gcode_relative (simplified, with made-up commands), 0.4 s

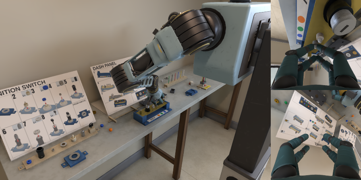R 541 -129 1161, 45 31 -84, -57 82 0, 37, tips 19 -26 131, 19 27 131, -19 26 131, -19 -26 131. L 433 -87 890, 20 -54 -82, 94 35 0, 3, tips 18 9 129, 19 -11 129, -19 -4 130, -19 6 130. Base. Camera -215 706 1454, 65 -62 -44, -68 -73 1

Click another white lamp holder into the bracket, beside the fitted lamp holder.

T1 G91 G1 X0.0 Y0.0 Z0.0 A0.0 B0.0 C0.0 S37.0
T2 G91 G1 X0.6 Y-0.6 Z9.6 A0.0 B0.0 C0.0 S2.8
T2 M100 (thumb) -0.7 10.6 4.1
T2 M100 (index) 0.0 -16.8 6.6
T2 M100 (middle) 0.0 -17.3 9.8
T2 M100 (ring) 0.0 18.3 8.8
